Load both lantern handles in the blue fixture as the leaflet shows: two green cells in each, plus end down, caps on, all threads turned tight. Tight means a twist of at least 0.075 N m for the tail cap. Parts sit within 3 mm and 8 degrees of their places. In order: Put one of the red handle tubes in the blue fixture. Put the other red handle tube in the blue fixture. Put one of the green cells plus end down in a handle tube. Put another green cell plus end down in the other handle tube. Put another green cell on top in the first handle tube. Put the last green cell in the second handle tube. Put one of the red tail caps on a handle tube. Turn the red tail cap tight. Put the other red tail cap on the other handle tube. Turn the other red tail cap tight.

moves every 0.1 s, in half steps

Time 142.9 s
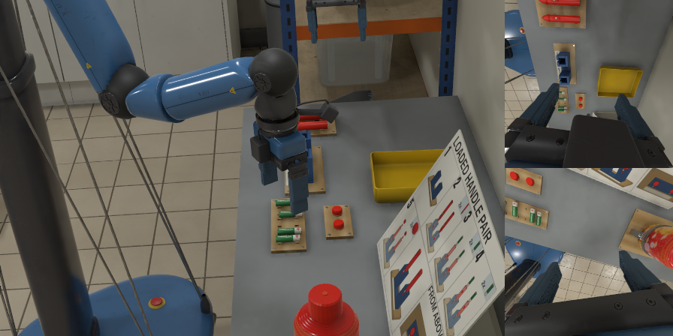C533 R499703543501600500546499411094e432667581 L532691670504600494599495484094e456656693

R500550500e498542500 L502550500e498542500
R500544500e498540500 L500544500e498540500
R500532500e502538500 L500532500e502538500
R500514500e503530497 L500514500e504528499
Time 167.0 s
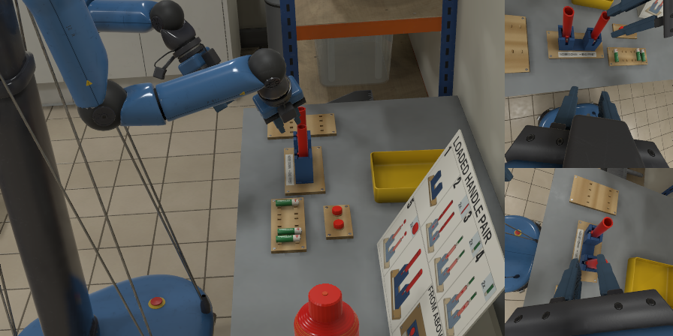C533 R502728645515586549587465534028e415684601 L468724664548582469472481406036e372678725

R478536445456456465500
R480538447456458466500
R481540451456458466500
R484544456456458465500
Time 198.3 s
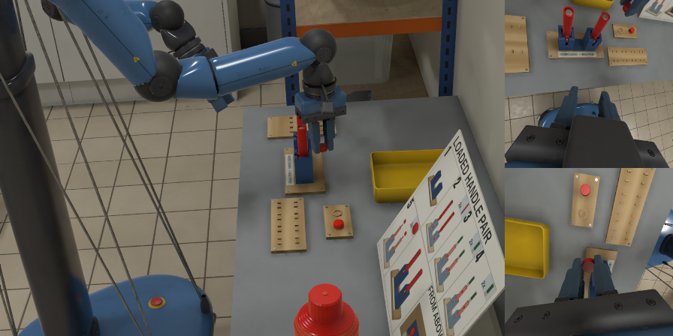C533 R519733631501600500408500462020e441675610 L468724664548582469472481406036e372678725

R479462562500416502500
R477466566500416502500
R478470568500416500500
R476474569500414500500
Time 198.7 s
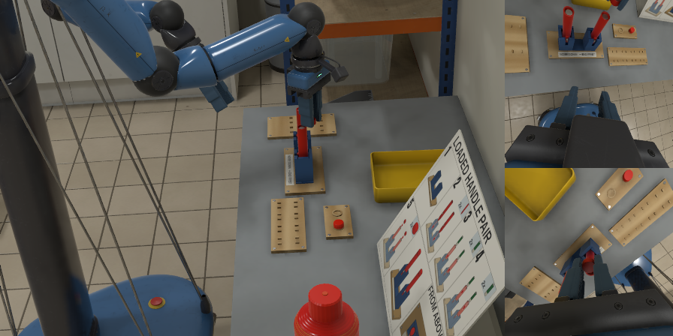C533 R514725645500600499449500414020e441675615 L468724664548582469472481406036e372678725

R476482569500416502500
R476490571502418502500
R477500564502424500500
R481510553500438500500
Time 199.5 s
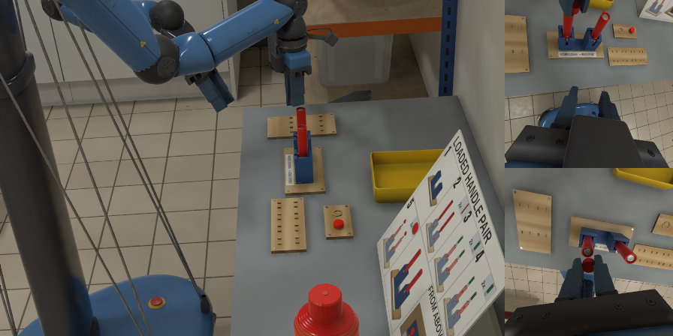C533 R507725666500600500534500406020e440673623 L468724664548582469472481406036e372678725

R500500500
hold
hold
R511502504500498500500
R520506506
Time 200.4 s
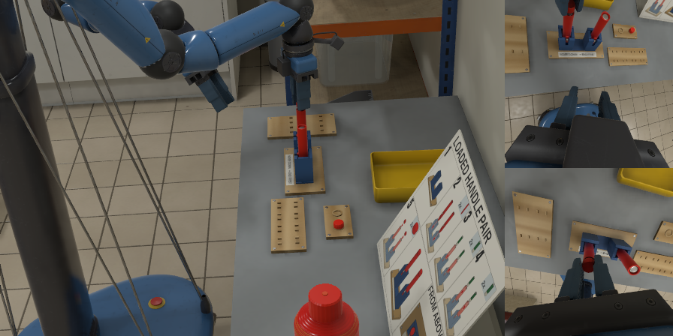C533 R510729667500600500536500407020e443671625 L468724664548582469472481406036e372678725

R498506500500526500500
R500504500500552500500
R500504500500578500500
R500504500500600500500
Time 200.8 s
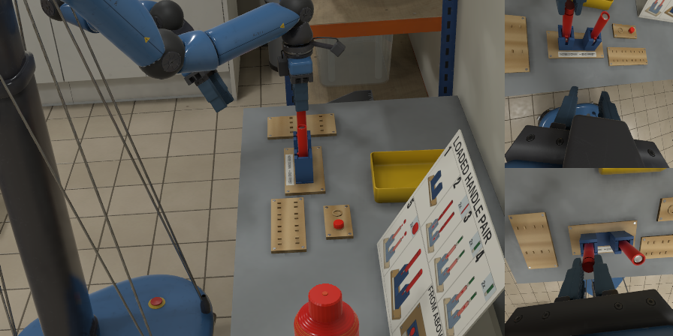C533 R510729667500600500500500400020e443671625 L468724664548582469472481406036e372678725

R500504500500608500500
R500504500500610500500
R500504500500610500500
R500504500500610500500
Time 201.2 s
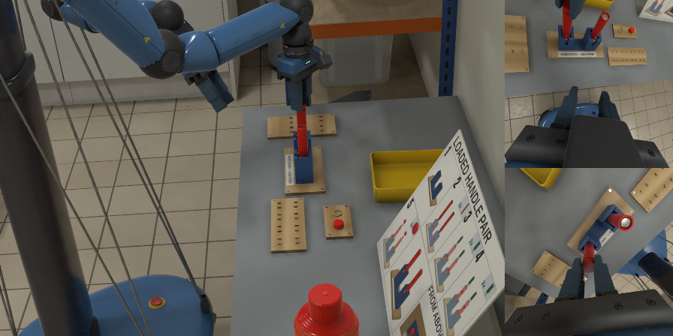C533 R510729667500600500426500432020e443671625 L468724664548582469472481406036e372678725

R500504500500610500500
R500504500500610500500
R500502500500610500500
R500502500500610500500
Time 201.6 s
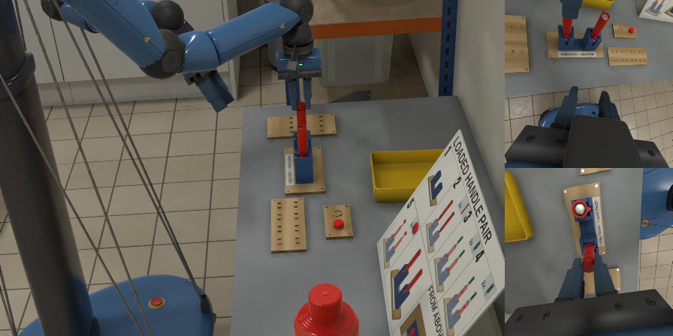C533 R510729667500600500400500509020e443671625 L468724664548582469472481406036e372678725

R500502500500610500500
R500502500500610500500
R502502500500610500500
R502502500500610500500
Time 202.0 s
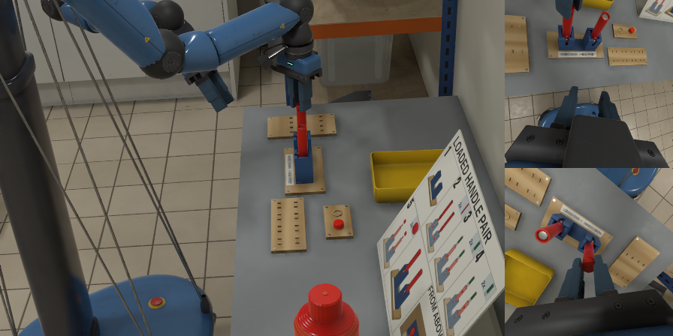C533 R510730667499600500440500580020e443671625 L468724664548582469472481406036e372678725

R500502500500608498500
R500502500500610498500
R502502500500610500500
R502502500500610500500
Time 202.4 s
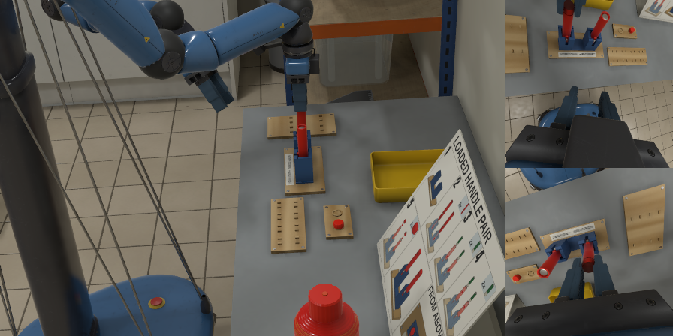C533 R510730667500600500519500598020e443671625 L468724664548582469472481406036e372678725

R502502500500610500500
R500502500500608498500
R500502500500608498500
R500502500500610500500
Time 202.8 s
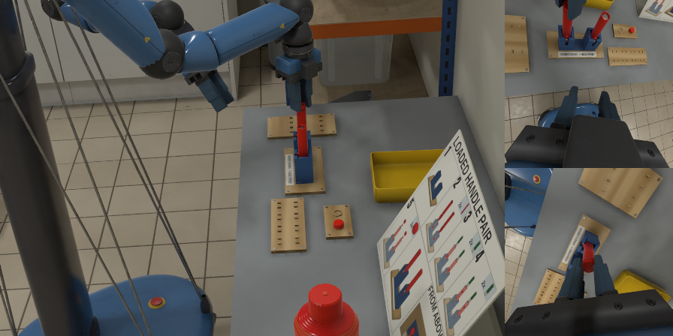C533 R510730668500600500579500561020e443671625 L468724664548582469472481406036e372678725

R502502500500610500500
R502502500500608500500
R500502498500608498500
R500502498500606498500
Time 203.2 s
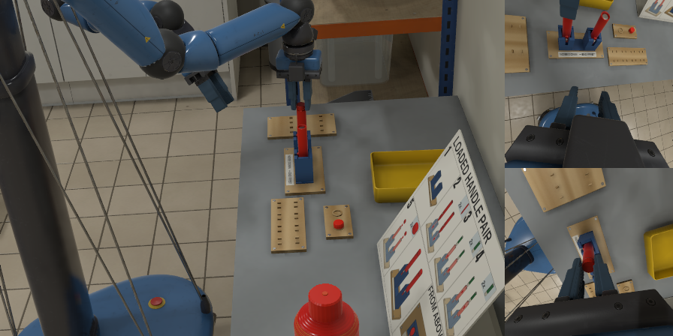C533 R510730667500600500596500472020e443671625 L468724664548582469472481406036e372678725

R500502500500590500500
R500502500500566500500
R500500500500536500500
hold
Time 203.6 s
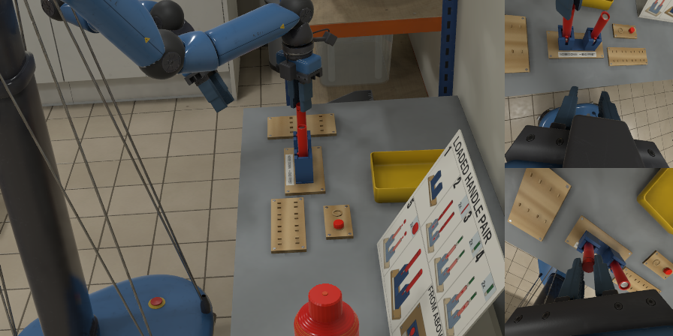C533 R510730667500600500570500429020e443671625 L468724664548582469472481406036e372678725

hold
R500500500500500500510
hold
hold
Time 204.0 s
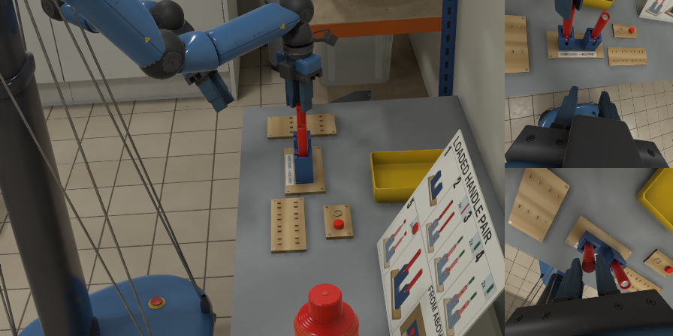C533 R510730667500600500569500428029e443671625 L468724664548582469472481406036e372678725

hold
R500500500500494500500
R500500500500468500500
R500500500500436500500
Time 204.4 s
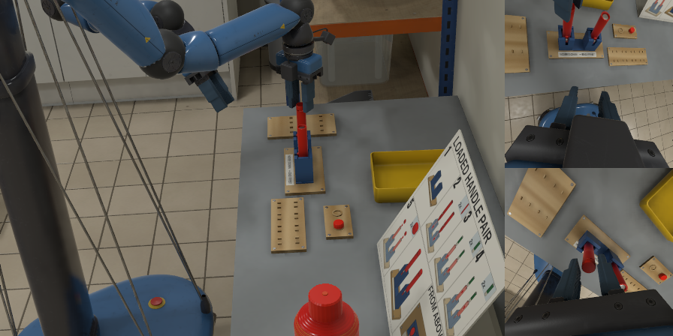C533 R510730667500600500577500436030e443671625 L468724664548582469472481406036e372678725

R500500500500412500500
R500500500500398500500
R500500500500392500500
R500498500500392500500
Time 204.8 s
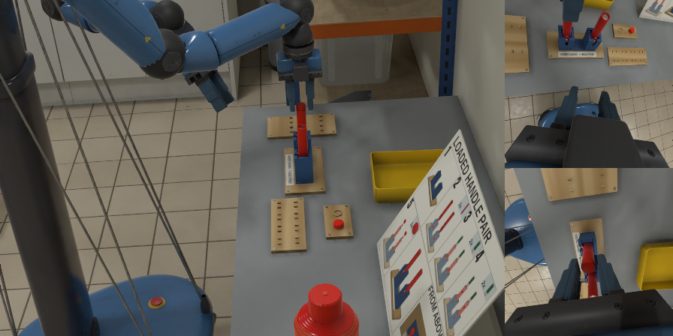C533 R510730667500600500600500505030e443671625 L468724664548582469472481406036e372678725

R500498500500392500500
R500500500500390500500
R498500500500392500500
R498500500500392500500
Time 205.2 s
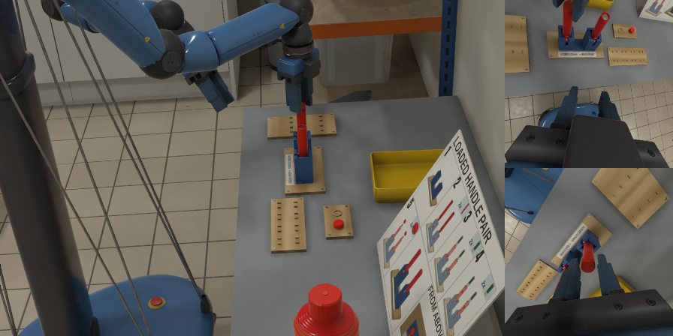C533 R510730667500600499555500583030e443671625 L468724664548582469472481406036e372678725

R500500500500392500500
R500500500500392502500
R500500498500390502500
R500500498500390500500
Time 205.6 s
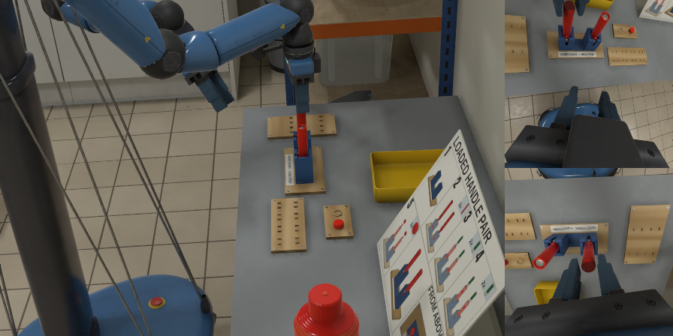C533 R510730667500600500475500597030e443671625 L468724664548582469472481406036e372678725

R500500500500392500500
R500498500500392500500
R500498500500390500500
R500500500500392500500
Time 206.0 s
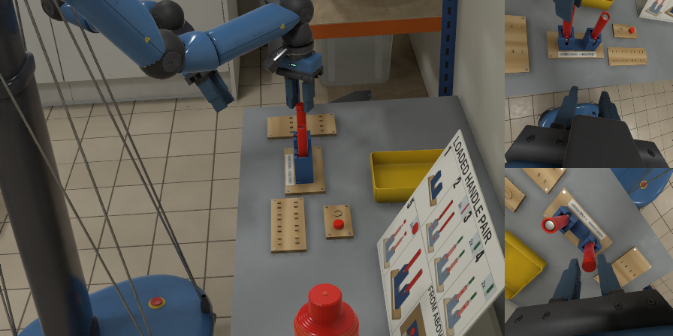C533 R510730667500600500417500556030e443671625 L468724664548582469472481406036e372678725

R500500500500392500500
R500500500500392500500
R500500500500390500500
R500500500500390500500
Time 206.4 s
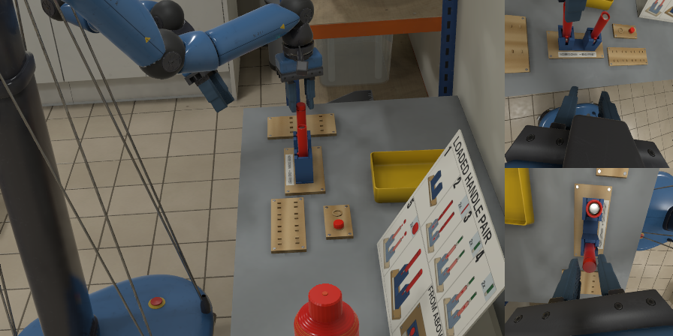C533 R510730667500600500406500466030e443671625 L468724664548582469472481406036e372678725

R500498500500392500500
R500498500500392500500
R500500500500390500500
R498500500500394500500
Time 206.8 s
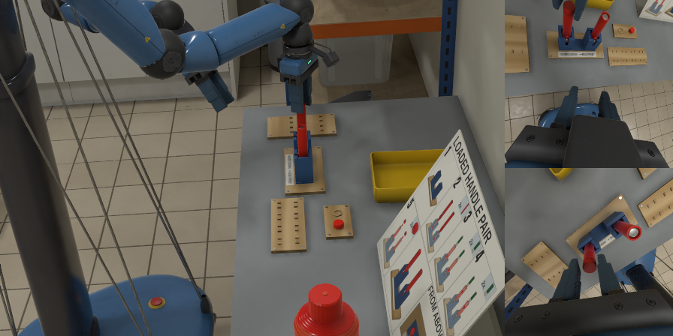C533 R510730667500600500462500408030e443671625 L468724664548582469472481406036e372678725

R498500500500406500500
R500500500500422500500
R500500500500456500500
R500498500500486500500
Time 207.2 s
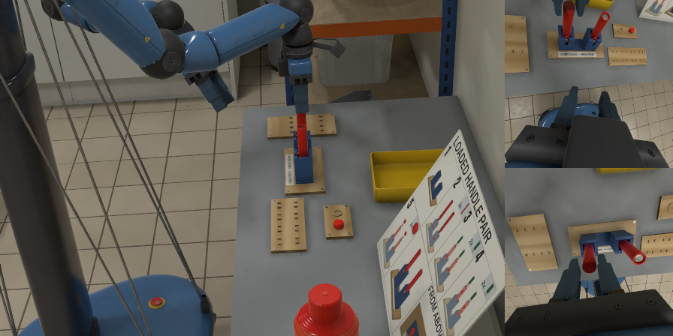C533 R510730667500600499507499400030e443671625 L468724664548582469472481406036e372678725

hold
hold
R500500500500500500470
hold
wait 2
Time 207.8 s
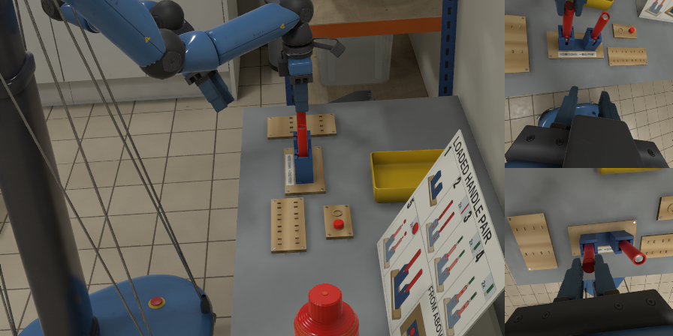C533 R510730667500600499508499400020e443671625 L468724664548582469472481406036e372678725

hold
hold
R500500498500504500500
R500500498500516500500
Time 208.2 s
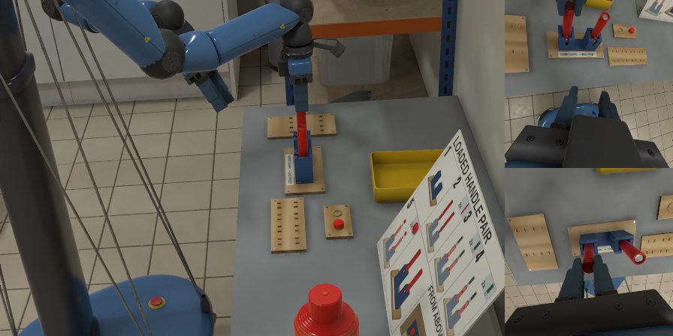C533 R510730667500600500505500400019e443671625 L468724664548582469472481406036e372678725

R500502500500530500500
R500502500500544500500
R500502500500558500500
R500502500500578500500
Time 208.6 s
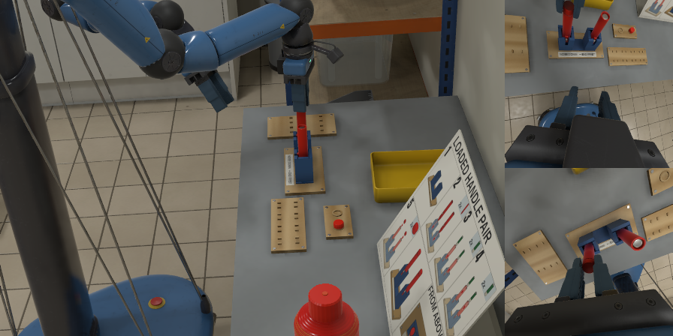C533 R510730667500600500467500406019e443671625 L468724664548582469472481406036e372678725

R500502500500598500500
R500502500500608500500
R500500500500610500500
R500500500500608500500
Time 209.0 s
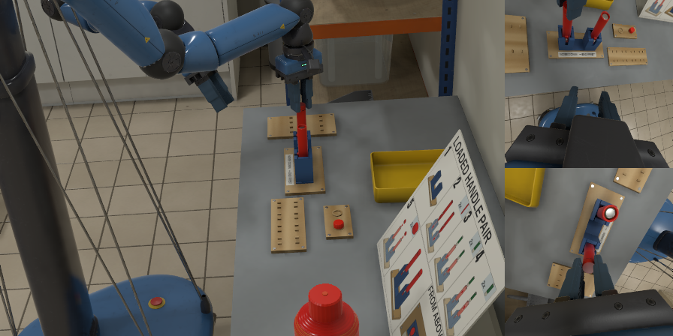C533 R510730667500600500408500460019e443671625 L468724664548582469472481406036e372678725

R500500502500608500500
R500500502500608500500
R500500502500610500500
R500500502502610498500
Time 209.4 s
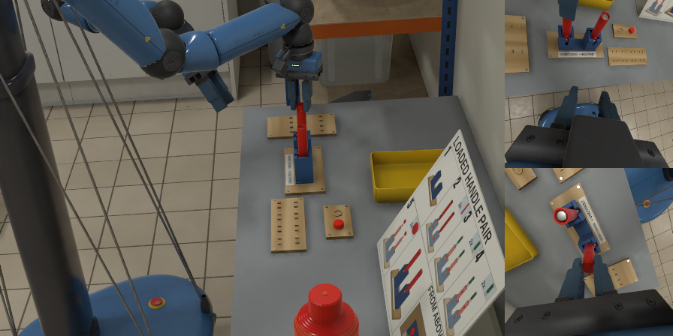C533 R510730667499600499409500541019e443671625 L468724664548582469472481406036e372678725

R500500500502610498500
R500500500500608500500
R502500500500608500500
R502500500500608500500
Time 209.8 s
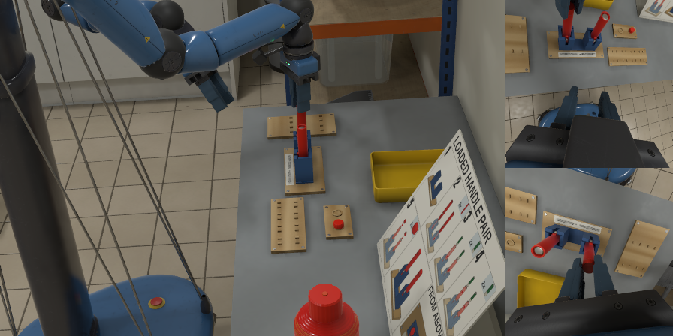C533 R510730667499600499459500591019e443671625 L468724664548582469472481406036e372678725

R500500500500610498500
R500500500500610498500
R500500500500608498500
R502500500500608500500
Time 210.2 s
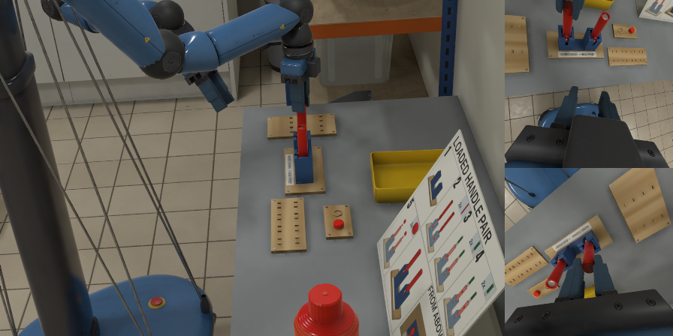C533 R510730667500600499540501592019e443671625 L468724664548582469472481406036e372678725

R502500502500610500500
R500500502500610500500
R500500502500612498500
R500500500500612498500
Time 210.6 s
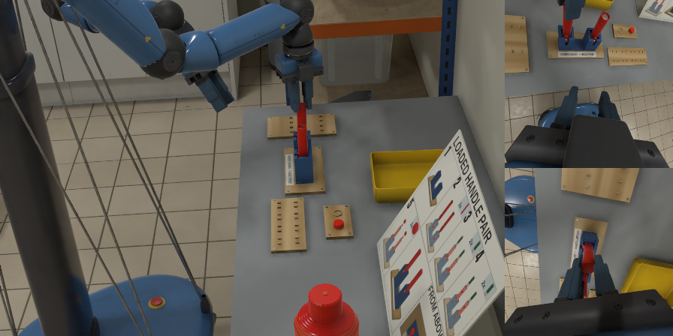C533 R510730667500600499597501523020e443671625 L468724664548582469472481406036e372678725

R500500500502612500500
R500500500502612500500
R500500500500608500500
R500500500498588500500
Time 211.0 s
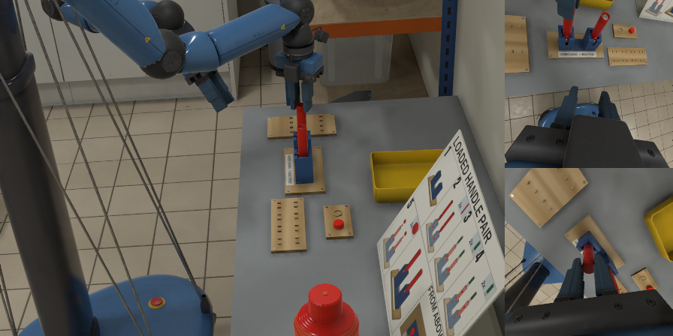C533 R510730667500600500584501446020e443671625 L468724664548582469472481406036e372678725

R498500498498562500500
R498500500500512498500
R500500500500468500500
R500500500500470500500
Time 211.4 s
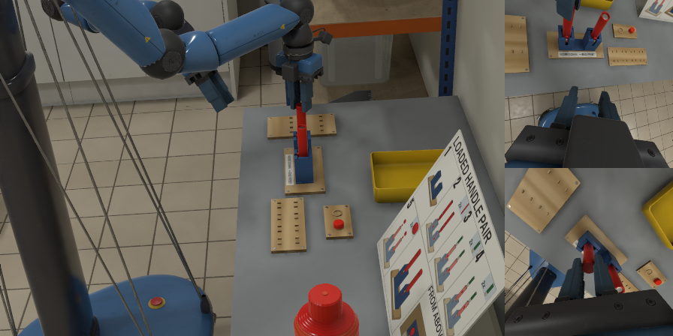C533 R510730667500600500582500443020e443671625 L468724664548582469472481406036e372678725

hold
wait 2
R500500500500500500514
hold
hold
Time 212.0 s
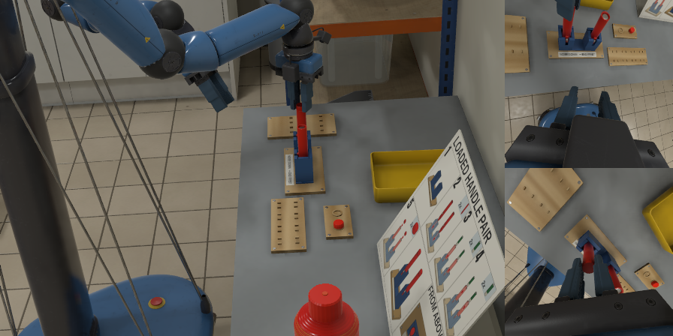C533 R510730667500600500584500446020e443671625 L468724664548582469472481406036e372678725

hold
hold
hold
R500490500500498500500
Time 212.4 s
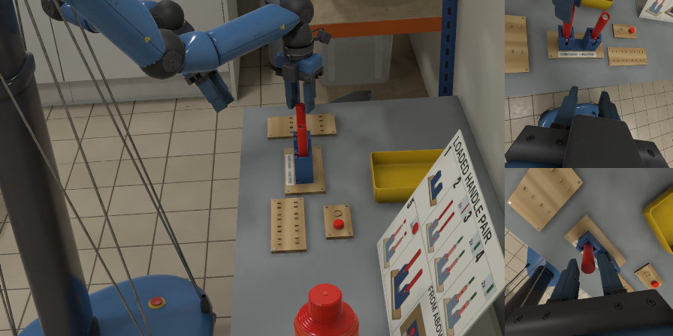C533 R510730667500600500584500446034e443671625 L468724664548582469472481406036e372678725

R500474498500496500500
R504464481500478500500
R512464450500452500500
R518480421500430500500
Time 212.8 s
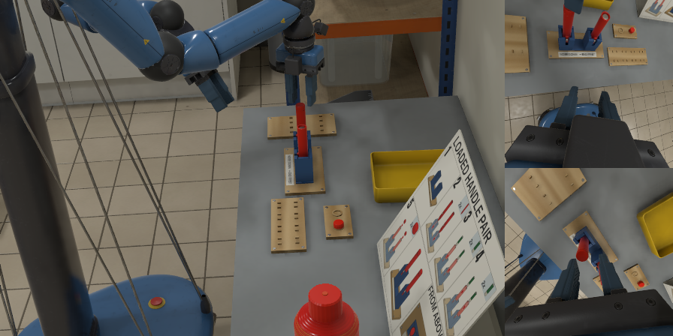C533 R511724664500600500591500458034e442672622 L468724664548582469472481406036e372678725

R522502401500416500500
R524520395500412500500
R525530396500410500500
R523538399498408500500
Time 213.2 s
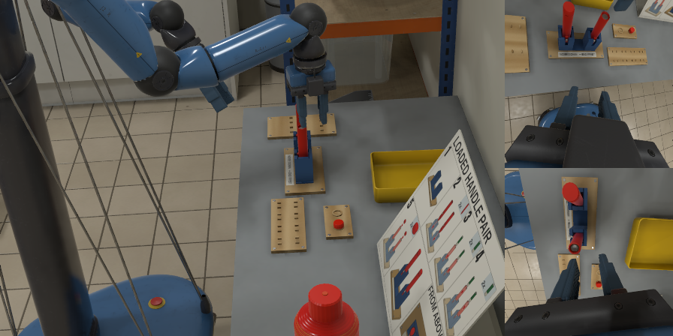C533 R516727640500600500596500528034e441675613 L468724664548582469472481406036e372678725

R522542401498410500500
R520550404500410500500
R521556408500410500500
R520558412500410498500
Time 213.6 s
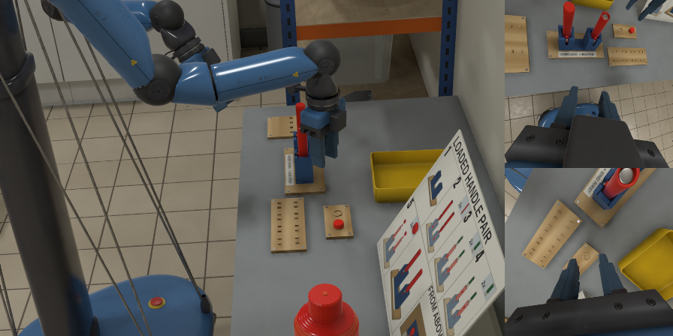C533 R521738618499600500557500583034e442675605 L468724664548582469472481406036e372678725

R519562418500414498500
R516560431498424498500
R513550448498438498500
R509538465500454500500
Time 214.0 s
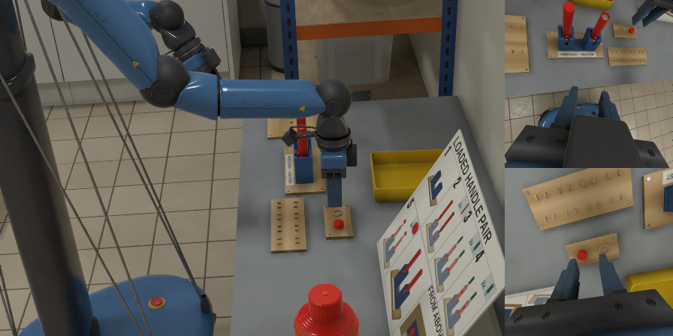C533 R524751603500600500503500600034e447673600 L468724664548582469472481406036e372678725

R506526478500470500500
R502514489500484498500
hold
hold
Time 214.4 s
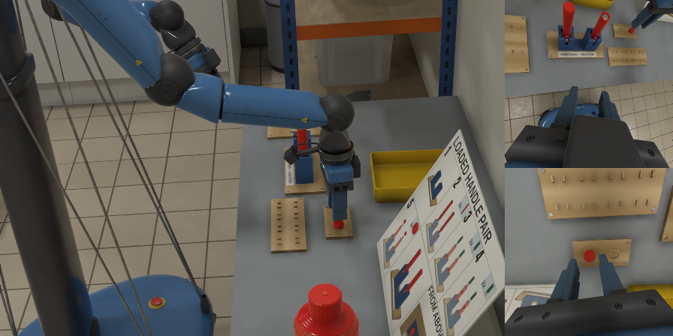C533 R525755600500600500487500599034e448672599 L468724664548582469472481406036e372678725

hold
hold
R502510500
R502520500
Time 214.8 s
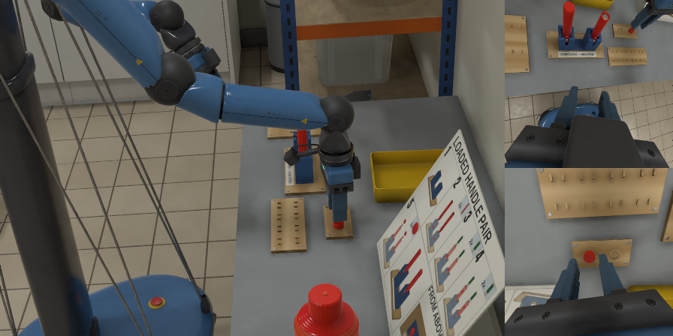C533 R525756600500600500488500599034e449672599 L468724664548582469472481406036e372678725

R500528500
R500534500
R500528500
R502516500
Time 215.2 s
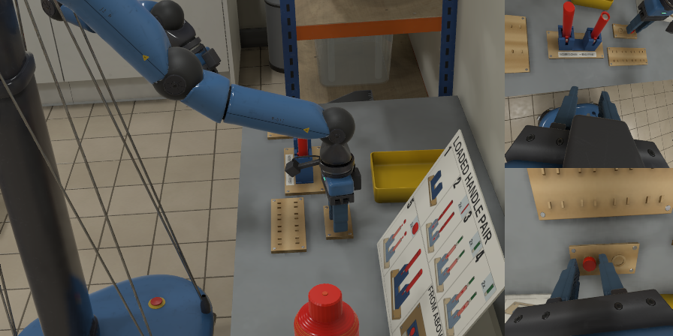C533 R525762600500600500488500599034e453669599 L468724664548582469472481406036e372678725

R500508500
hold
hold
R500500500500500500466
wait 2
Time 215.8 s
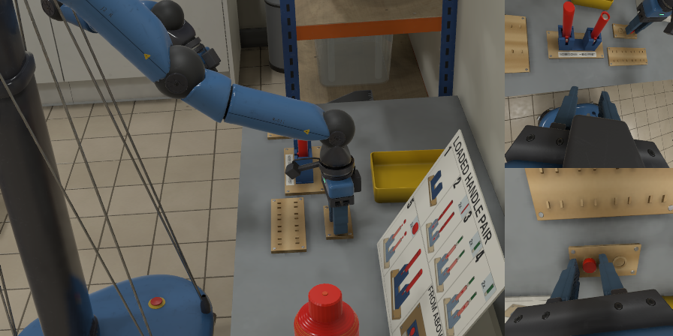C533 R525764600500600500488500599034e454669599 L468724664548582469472481406036e372678725

R500498500
hold
hold
R498498500500498500500
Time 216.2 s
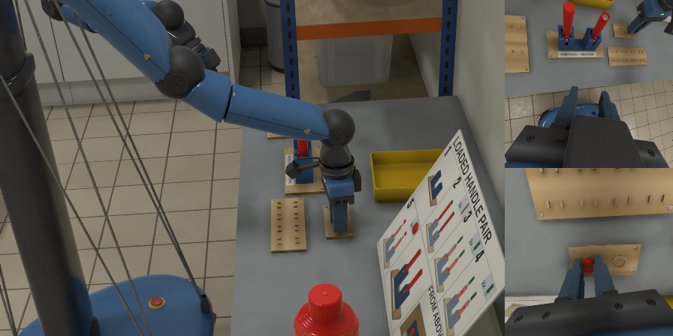C533 R525763600500600500488500599020e453669599 L468724664548582469472481406036e372678725

R500484500500492500500
R498470502500480500500
R490458510500452500500
R484450520500426500500
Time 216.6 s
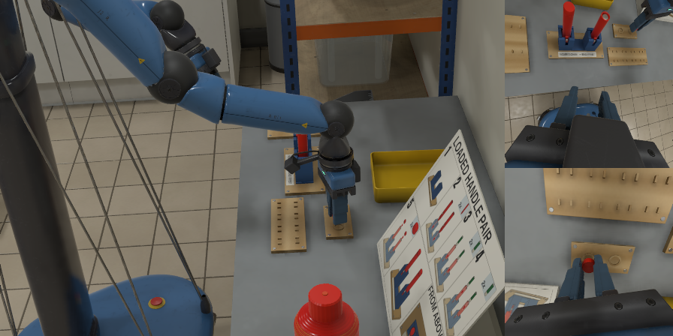C533 R524757601500600500469500595020e449672599 L468724664548582469472481406036e372678725

R477448527498414502500
R472452533498408502500
R469456537500406500500
R470460541500408500500
